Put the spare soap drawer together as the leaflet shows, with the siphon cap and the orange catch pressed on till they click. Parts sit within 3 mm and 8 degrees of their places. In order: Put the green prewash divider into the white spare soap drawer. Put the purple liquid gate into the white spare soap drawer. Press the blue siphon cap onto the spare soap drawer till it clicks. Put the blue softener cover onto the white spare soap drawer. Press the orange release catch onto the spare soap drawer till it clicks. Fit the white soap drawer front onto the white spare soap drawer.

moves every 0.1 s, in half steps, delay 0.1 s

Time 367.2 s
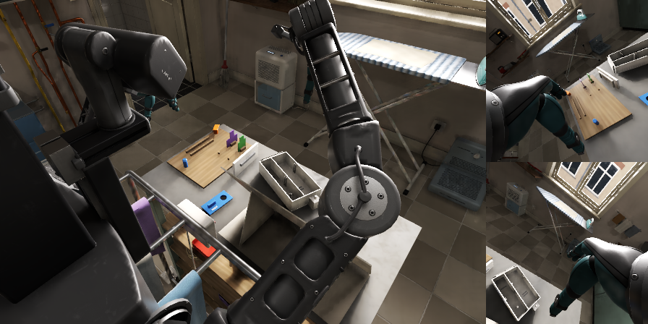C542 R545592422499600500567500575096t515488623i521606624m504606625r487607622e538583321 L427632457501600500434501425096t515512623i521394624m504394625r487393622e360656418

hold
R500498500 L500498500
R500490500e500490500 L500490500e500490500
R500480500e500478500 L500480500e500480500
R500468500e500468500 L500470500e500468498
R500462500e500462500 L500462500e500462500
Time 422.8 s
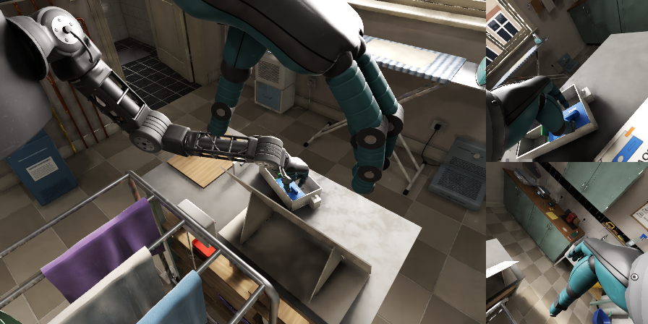C542 R507532297500600501593500464096t515488623i521606624m504606625r487607622e410523269 L535675416500600503415501447019t515477624i515430626m507456573r490459566e425627427

L460454553498512500500
L446456571500516500500
L433462590500518502500
L426468599500520502500
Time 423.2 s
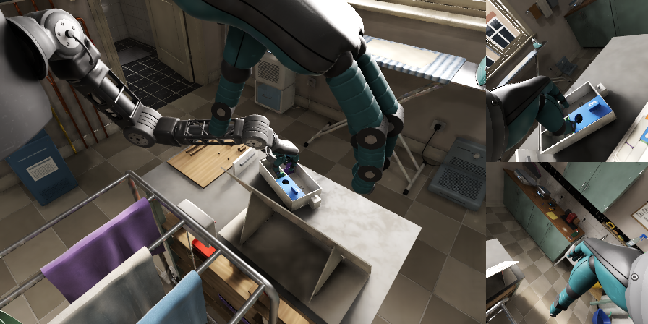C542 R507532297500600501593500464096t515488623i521606624m504606625r487607622e410523269 L524666430500600502410501456018t515477624i515430626m507456574r490459566e414629440

L423474603498520500500
L423480603498522500500e413482591
L423486605500522502500
L423490607500522500500
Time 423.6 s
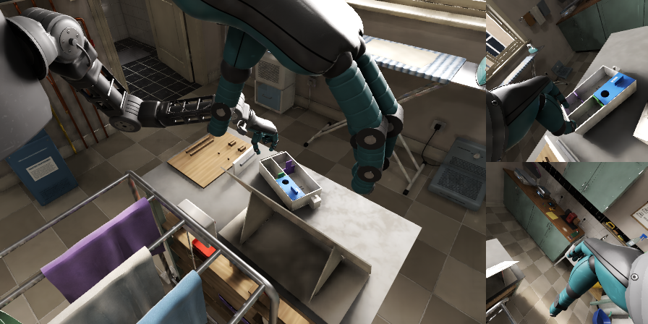C542 R507532297500600501593500464096t515488623i521606624m504606625r487607622e410523269 L508662452500600502404501470018t515477624i515430626m507456574r490459566e395626458

L421496604498522500500
L421500606498522502500
L423502607498522502500
L423506607498520500500
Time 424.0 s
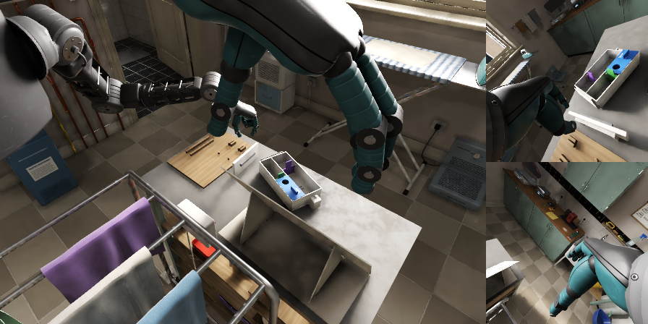C542 R507532297500600501593500464096t515488623i521606624m504606625r487607622e410523269 L492661474500600501401501486018t515477624i515430626m507456574r490459566e377618471

L421514604500520500500
L421518604500522500500
L423522605498522500500
L425526603498520500500
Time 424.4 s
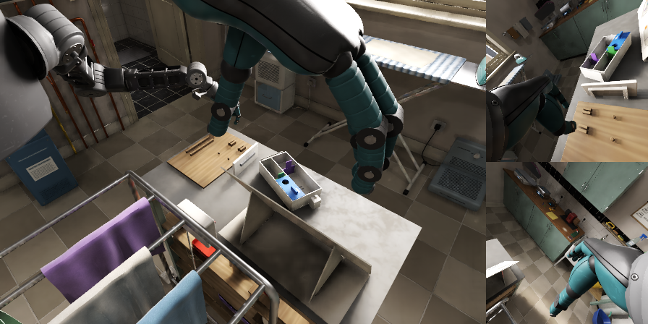C542 R507532297500600501593500464096t515488623i521606624m504606625r487607622e410523269 L475665496501600501400501501018t515477624i515430626m507456574r490459566e364607478

L431536593500518500500
L441544579500516500500
L456550559500512500500
L473550539500508500500
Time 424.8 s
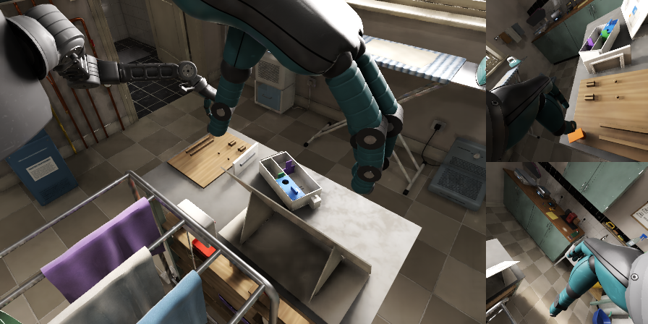C542 R507532297500600501593500464096t515488623i521606624m504606625r487607622e410523269 L463674513501600500401501513018t515477624i515430626m507456574r490459566e361604479

L487544518500506502500
L495532505
L500516500
hold
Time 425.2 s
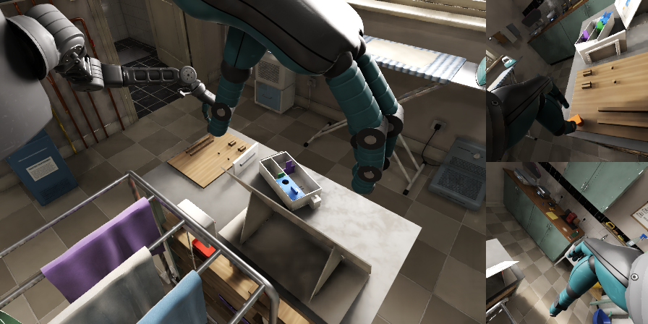C542 R507532297500600501593500463096t515488623i521606624m504606625r487607622e410523269 L461680515500600500401500515018t515477624i515430626m507456574r490459566e364606479

L500502500
hold
hold
L502506500
L502514502
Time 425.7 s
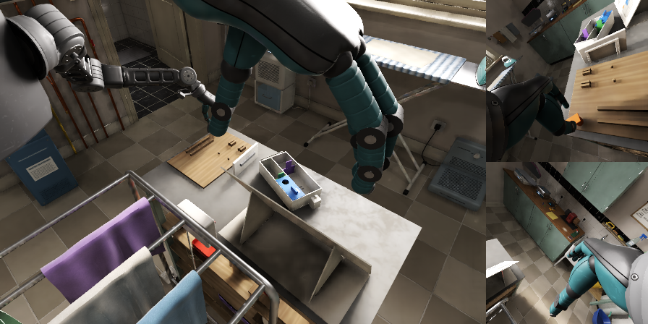C542 R507532297500600501593500464096t515488623i521606624m504606625r487607622e410523269 L461681515500600500401500515018t515477624i515430626m507456574r490459566e364606478

L504526503
L503536505500502500500
L504538503
L502534502
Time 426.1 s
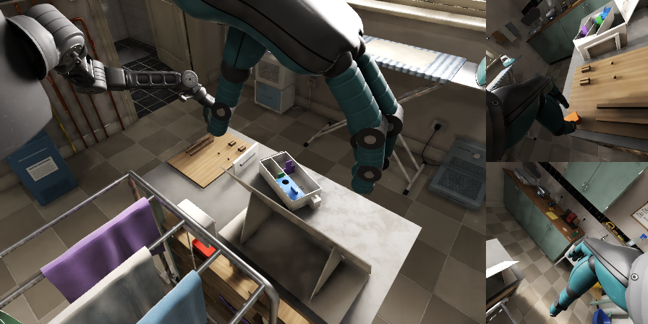C542 R507532297500600501593500464096t515488623i521606624m504606625r487607622e410523269 L461687516500600500401500516018t515477624i515430626m507456574r490459566e368609477

L500526500
L500518500
hold
hold
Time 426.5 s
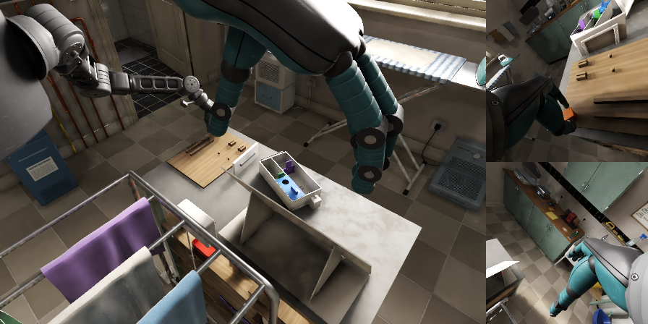C542 R507532297500600501593500464096t515488623i521606624m504606625r487607622e410523269 L462692516500600500401500516018t515477624i515430626m507456574r490459566e370611477

hold
L500500500t500497501i500506500
hold
Lt500496500i500507499
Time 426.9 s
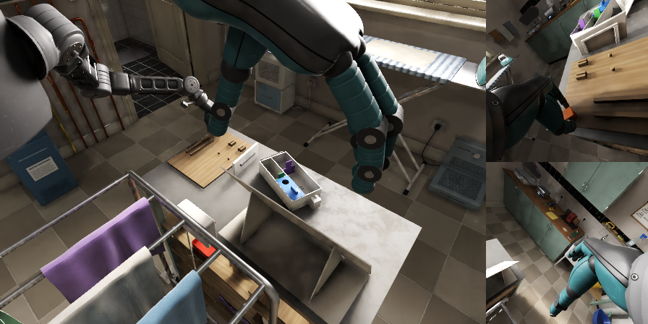C542 R507532297500600501593500464096t515488623i521606624m504606625r487607622e410523269 L462692516500600500401500516015t515475625i515434626m507456574r490459566e370611477

Lt500495500i501507500
Lt500495500
Lt499495500i500505500
Lt500497499i500504498
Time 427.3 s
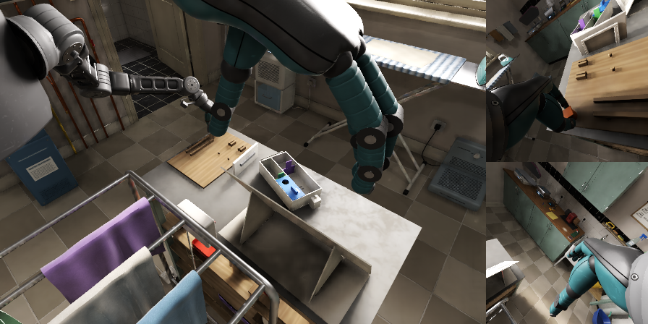C542 R507532297500600501593500464096t515488623i521606624m504606625r487607622e410523269 L462692516500600500401500516008t515471625i516439626m507456574r490459566e370611477

Lt501490497i501510496m500500498r500500498
Lt502484495i503516494m500500497r500500497
Lt502482494i503517494m500500497
L500498500t502482494i503517493m500500497r500500497
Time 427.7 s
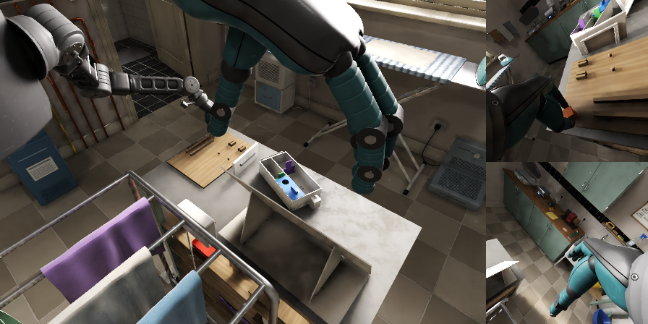C542 R507532297500600501593500464096t515488623i521606624m504606625r487607622e410523269 L462692516500600500401500516006t515470624i516441625m507456571r490459563e370611477

L500492500t502482494i503518493m500500497r500500497
L500480500t502482494m500500497
L500464500m500500497r500499497
L500448500t502481494i503519493m500500497
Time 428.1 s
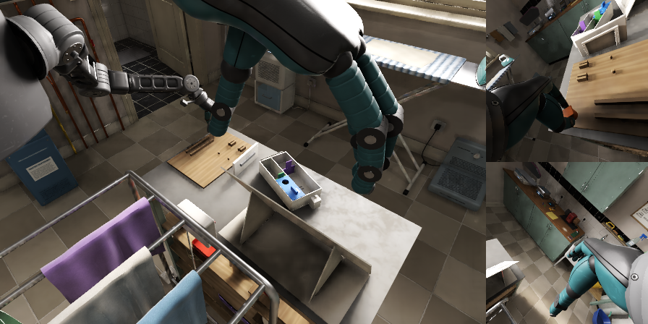C542 R507532297500600501593500464096t515488623i521606624m504606625r487607622e410523269 L462688516500600500401500516005t515469624i516441625m507456567r490459560e368609477

L502434498m500500497r500499497
L507430491500498500500m500500497
L519436476500496500500
L536450457500494500500m500499498r500499499
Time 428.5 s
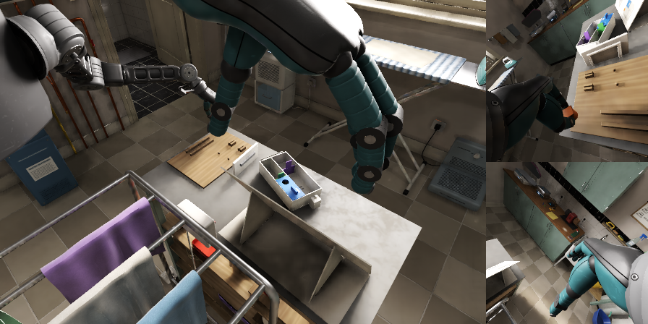C542 R507532297500600501593500464096t515488623i521606624m504606625r487607622e410523269 L463674514500600500401500515005t515469624i516442625m507456564r490458557e363604480

L555468439500490500500
L567484422498486500500
L577494412498484500500
L581498406500484500500
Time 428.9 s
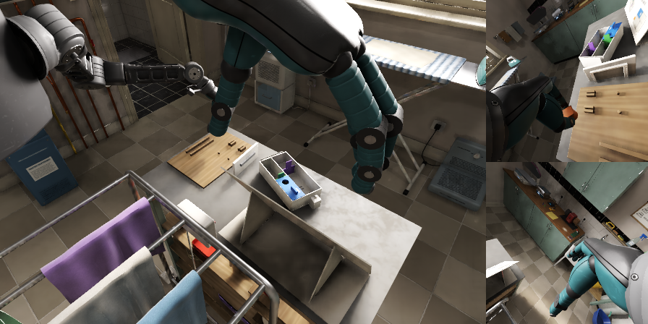C542 R507532297500600501593500463096t515488623i521606624m504606625r487607622e410523269 L476670499500600500400500506006t515469624i516442625m507455563r490457556e367606480

L584500404500484500500
L584500404500482500500
L584500404500482500500
L583500406500482498500
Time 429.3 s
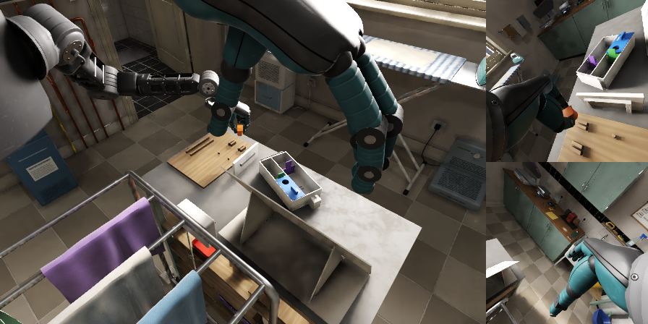C542 R507532297500600500593500463096t515488623i521606624m504606625r487607622e410523269 L494669479500600500400500493006t515469624i516442625m507455563r490457556e380615475

L581502406500482498500
L581502406500484500500
L583500406500484500500
L583498406500484500500
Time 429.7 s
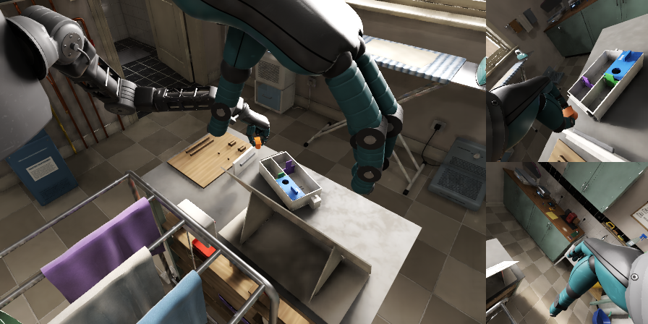C542 R507532297500600500593500463096t515488623i521606624m504606625r487607622e410523269 L512669459500600500402500481006t515469624i516442625m507455563r490457556e397623464

L581500406500482500500
L581500406500482500500
L583500406500484498500
L583502406500484498500
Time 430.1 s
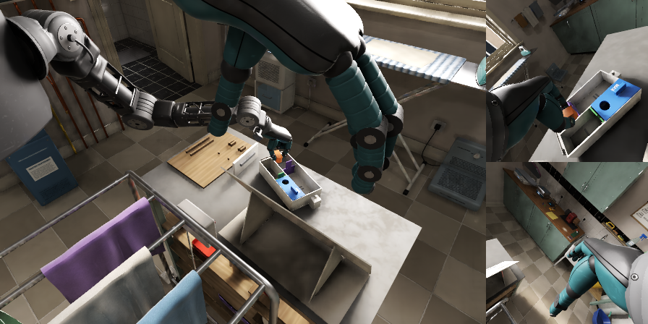C542 R507532297500600500593500463096t515488623i521606624m504606625r487607622e410523269 L531669437500600499405500468006t515469624i516442625m507455563r490457556e416626449

L581502406500482500500
L579502408500484500500
L576506414500486498500
L564516428500486498500
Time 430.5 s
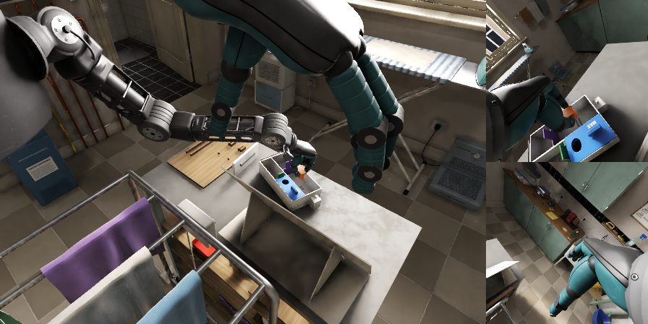C542 R507532297500600500593500463096t515488623i521606624m504606625r487607622e410523269 L546670420500600499409500459006t515469624i516442625m507455563r490457556e434621431

L548524446500488500500
L531526466
L514524484
L505520495
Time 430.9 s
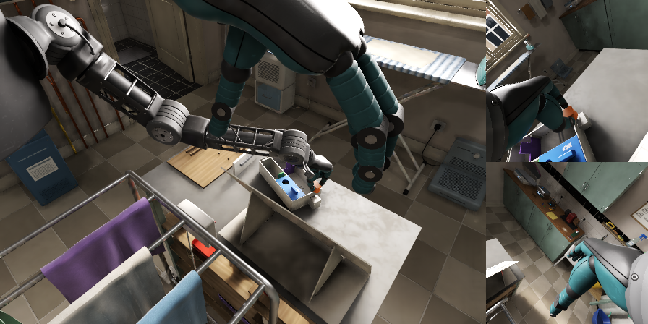C542 R507532297500600500593500463096t515488623i521606624m504606625r487607622e410523269 L553675412500600499411500454006t515469624i516442625m507455563r490457556e443615422

hold
hold
L500500500
hold
L500500500500498500500
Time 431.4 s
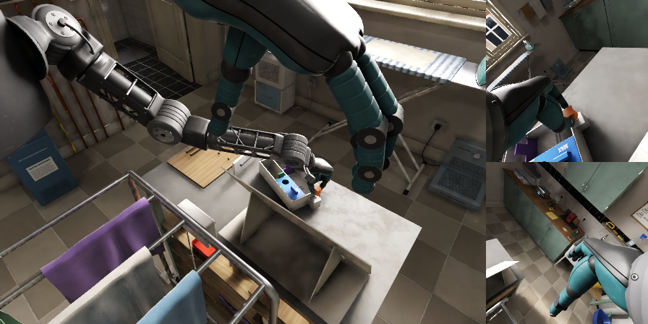C542 R507532297500600501593500464096t515488623i521606624m504606625r487607622e410523269 L553676412500600499411500454006t515469624i516442625m507455563r490457556e443615422

L500500500
L500506502501498496500
L499514506501496494500
L499518506501496494500
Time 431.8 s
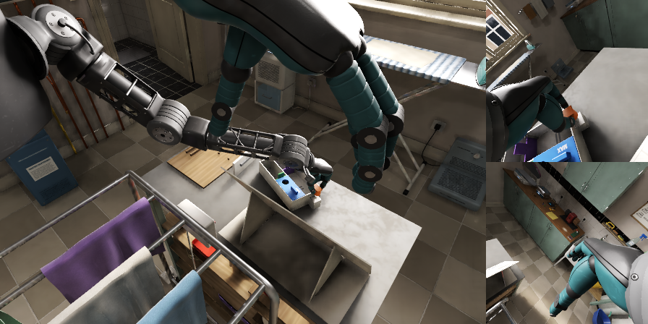C542 R507532297500600501593500464096t515488623i521606624m504606625r487607622e410523269 L553678412503600500412502452006t515469624i516442625m507455563r490457556e442616422

L499516504
L500510502500498498500
L500504502
hold
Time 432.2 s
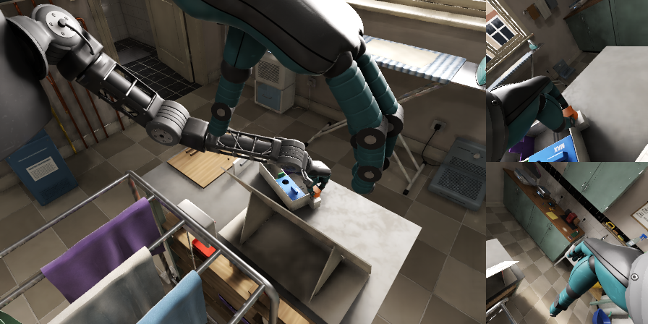C542 R507532297500600501593500464096t515488623i521606624m504606625r487607622e410523269 L554680413504600500413504451006t515469624i516442625m507455563r490457556e442616422

hold
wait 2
L500504502502502498500
L500506502505504497500
L500510500
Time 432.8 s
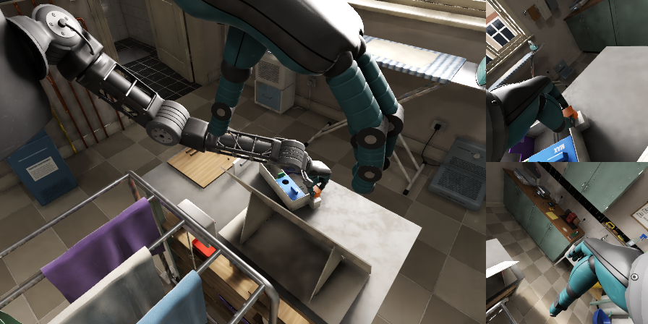C542 R507532297500600501593500464096t515488623i521606624m504606625r487607622e410523269 L554680413505600501412505452006t515469624i516442625m507455563r490457556e442616422

L500512500
L500512500
L500512500
L500512500
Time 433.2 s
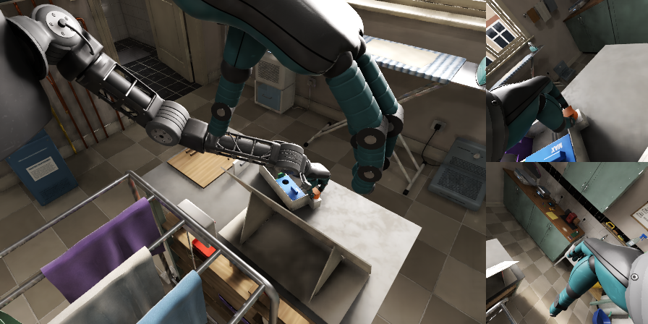C542 R507532297500600501593500464096t515488623i521606624m504606625r487607622e410523269 L554683413506600502412506452006t515469624i516442625m507455563r490457556e442616421

L500512500
L500512500
L500514500
L498516502
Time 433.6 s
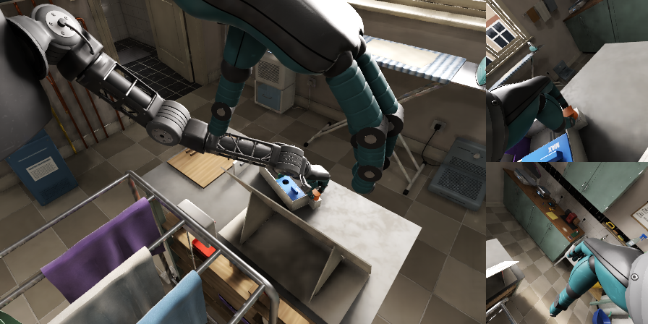C542 R507532297500600501593500464096t515488623i521606624m504606625r487607622e410523269 L554684413506600502412506453006t515469624i516442625m507455563r490457556e443615421

hold
hold
hold
L496502499
L496492499
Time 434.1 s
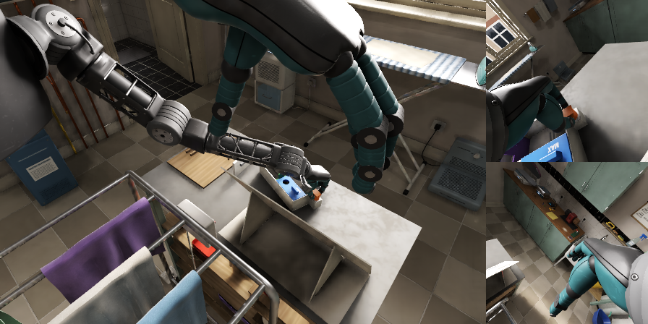C542 R507532297500600501593500464096t515488623i521606624m504606625r487607622e410523269 L554684413506600502412506453006t515469624i516442625m507455563r490457556e443615421

L496492499
hold
hold
hold
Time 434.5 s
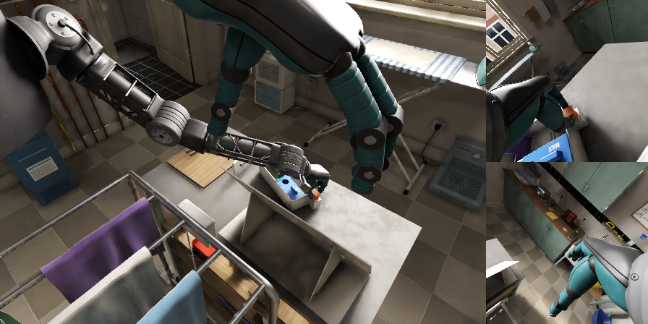C542 R507532297500600501593500463096t515488623i521606624m504606625r487607622e410523269 L554683413506600502412506452006t515469624i516442625m507455563r490457556e442616421

hold
hold
L500500500t503483494i503517493
L500504500t501492498i501508497
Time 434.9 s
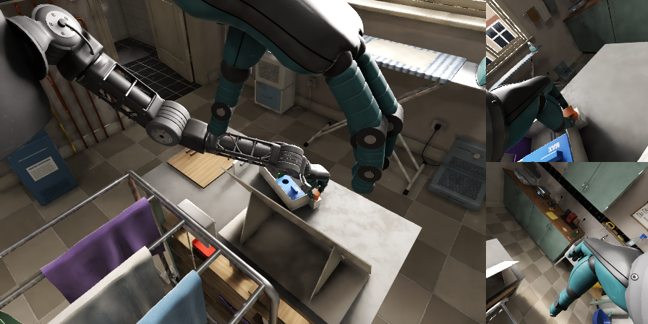C542 R507532297500600501593500464096t515488623i521606624m504606625r487607622e410523269 L554683413506600502412506452006t515469624i516442625m507455563r490457556e442616421

Lt500501500i500499500
Lt500502500i500497500
Lt500504500i500496500
Lt500510500i499487500m500500502r500501503
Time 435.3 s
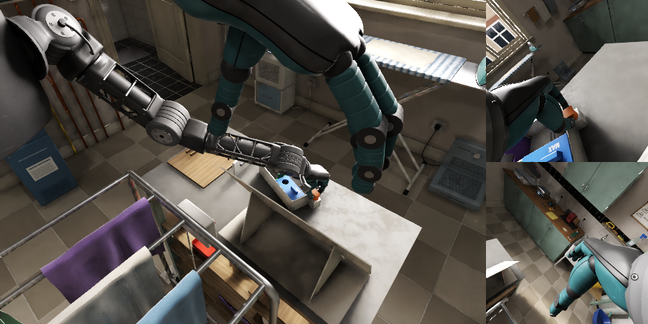C542 R507532297500600501593500464096t515488623i521606624m504606625r487607622e410523269 L554684413506600502412506452010t515472624i516439625m507455563r490457556e442616421

Li499489500m500502506r500501505
Lt500504500m500501504r500501505
Lm499500506r500501505
L500498500t500498500m499500506r500501505
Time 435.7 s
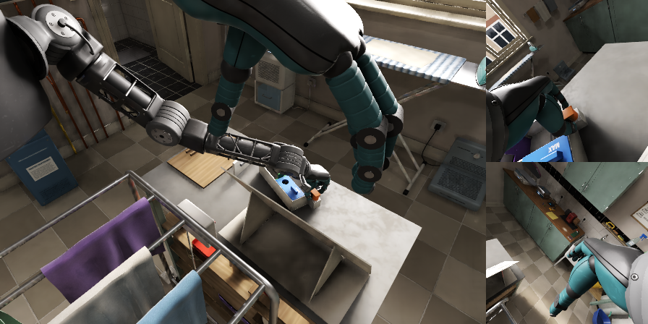C542 R507532297500600501593500464096t515488623i521606624m504606625r487607622e410523269 L554684413506600502412506452022t515479624i515428625m507456568r490459562e442616421

L500490500r500501504
L500480500
L500464500i500501500m500500502
L500450500
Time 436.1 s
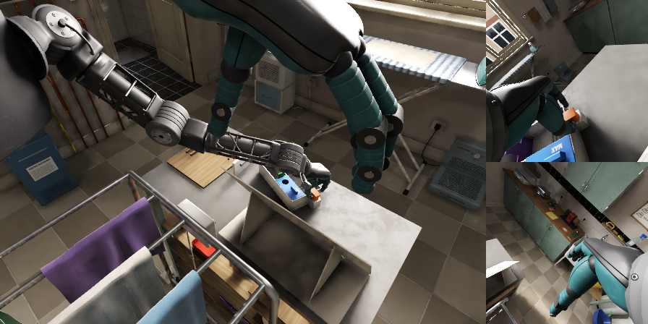C542 R507532297500600501593500464096t515488623i521606624m504606625r487607622e410523269 L554680413506600502412506452021t515478624i515427625m506457573r490460566e441617422

L500444500
L500444500
L500456498
L500472498
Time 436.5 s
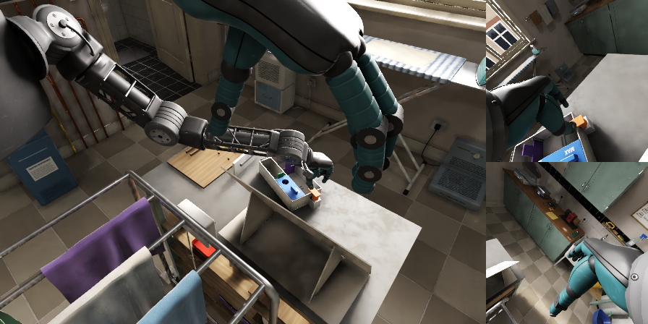C542 R507532297500600501593500464096t515488623i521606624m504606625r487607622e410523269 L554669413506600502412506452021t515478624i515428625m506457574r490460566e440618423

L500486500
hold
L500500500
hold
hold
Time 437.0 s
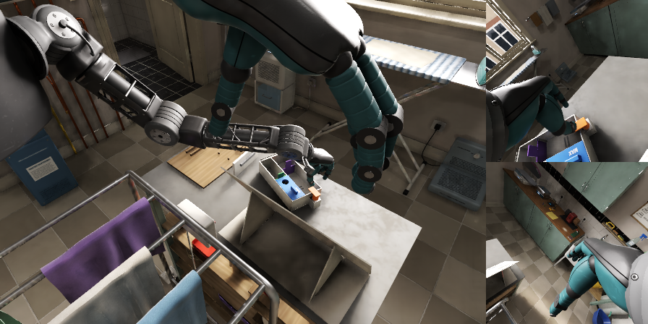C542 R507532297500600501593500464096t515488623i521606624m504606625r487607622e410523269 L554667413506600502412506452021t515478624i515428625m506457574r490460566e440617423

hold
Lt500501500i500499500m500500501
Lt500508502i501490502m500499512
Lt500520502i502479502m499487534
Lt500528499i505475499m499458546
Lt500525497i504480497m499447537
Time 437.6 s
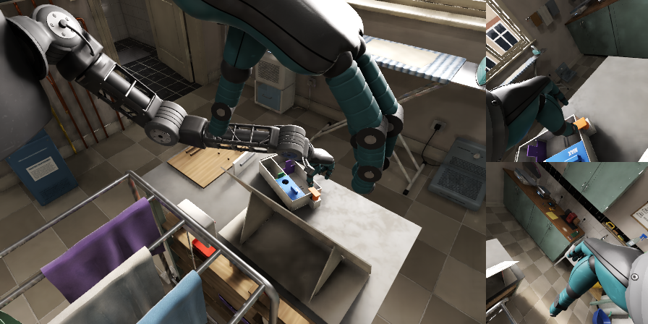C542 R507532297500600501593500464096t515488623i521606624m504606625r487607622e410523269 L554667413506600502412506452046t515492626i516411628m505452599r490460566e440617423

Li506488497m501457517
Lm501474502
Lm501487499
Lm501493499
